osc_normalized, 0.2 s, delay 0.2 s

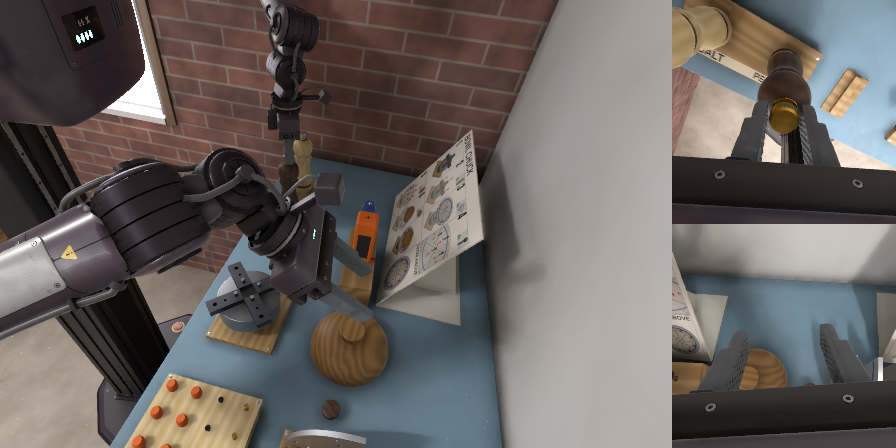R 523 -240 318, 74 0 -67, 0 -100 0, 60. L 353 234 206, 1 1 -100, 23 -97 0, 27. Base. Camera 481 -518 680, 1 74 -67, 100 6 8

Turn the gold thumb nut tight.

[0.000, 0.000, 0.000, 0.000, 0.000, 0.000, -0.10, -0.006, -0.004, 0.000, -0.002, 0.001, -0.663, 0.64, 0.000, 0.000, 0.000]
